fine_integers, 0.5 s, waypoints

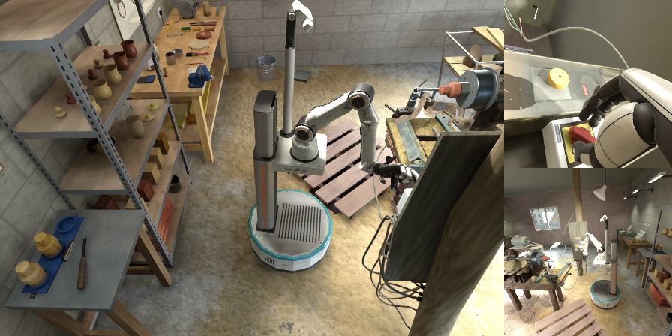R 552 -338 248, 13 -99 0, 75 10 65, 36, tips 22 39 176, 34 96 177, 9 96 178, -14 57 93, -30 56 84. Base. Camera 74 -1333 1387, -17 67 -72, 98 19 -5
55159,-33759,24764,14038,7675,-5721,3568,2154,3888,17579,3363,9585,17747,881,9589,17753,-1397,5716,9311,-3034,5575,8398,0,0,0

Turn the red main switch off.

55243,-34530,24770,14043,7756,-5566,3089,2110,3770,17636,3365,9564,17800,882,9599,17804,-1385,5744,9328,-3008,5576,8521,-8,-3,2
